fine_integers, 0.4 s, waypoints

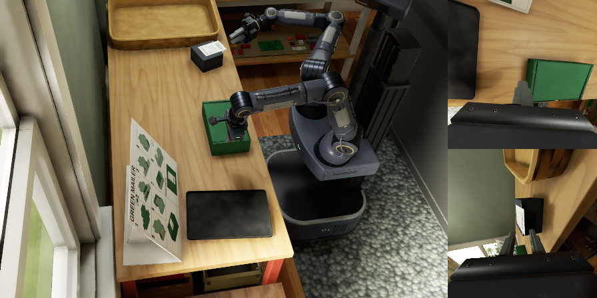R 383 -480 835, 89 37 -26, -22 -13 -97, 30. L 543 198 896, 7 -21 -98, 1 -98 21, 0. Base. Camera 858 1285 2152, -17 -63 -76, -98 19 6
38298,-48001,83516,-16116,10346,-8422,3000,54334,19769,89560,29309,195,1013,0,0,0,0

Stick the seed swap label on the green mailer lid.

40069,-48492,82699,-15690,10712,-8308,3000,54345,19795,89545,29294,196,1012,0,5,-3,0
